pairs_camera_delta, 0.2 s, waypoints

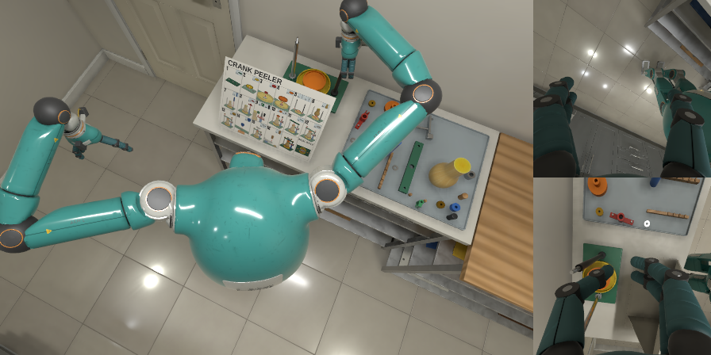R 281 -370 997, 21 35 91, -24 92 -30, 23, tips 0 -20 146, 12 20 147, -12 20 147. L -511 -85 921, 0 30 95, 100 -9 3, 126, tips 0 75 145, 12 -74 147, -12 -74 147. Base. Camera 1131, 0 -30 -95

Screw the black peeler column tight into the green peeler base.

R: position x=+1 y=-6 z=+2 rotation rx=+0.5 ry=-2.1 rz=-3.5 grip=+1 thumb thumb_x=+0 thumb_y=+0 thumb_z=+0 index index_x=+0 index_y=+1 index_z=+0 middle middle_x=+0 middle_y=+1 middle_z=+0 | L: position x=+0 y=+0 z=+0 | base forward=+0 left=+0 turn_left=+0.0
